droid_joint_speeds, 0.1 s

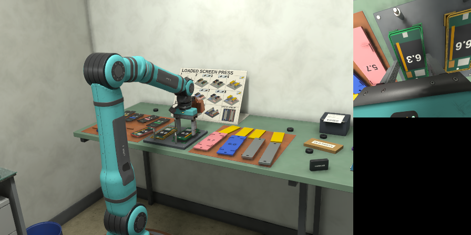R joints 18 -5 120 0 65 2, 546 -157 40, 0 0 -100, 33 94 0, 70. Base. Camera -1101 -532 683, 92 23 -32, 22 -97 -7

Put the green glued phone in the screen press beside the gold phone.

[0.00, 0.02, 0.02, 0.00, -0.04, -0.04, 0.41, 0.000, 0.000, 0.00]
